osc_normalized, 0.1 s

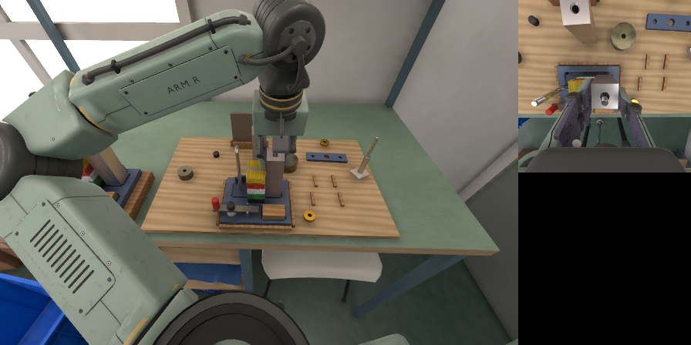R 538 -155 146, 17 -7 -98, -33 -94 1, 36. Base. Head -17 47. Camera 232 -24 453, 65 -20 -73, -30 -95 0

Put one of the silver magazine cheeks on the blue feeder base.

[0.000, 0.000, -0.003, 0.000, 0.000, 0.000, 0.22, 0.000, 0.000, 0.000, 0.000, 0.000]
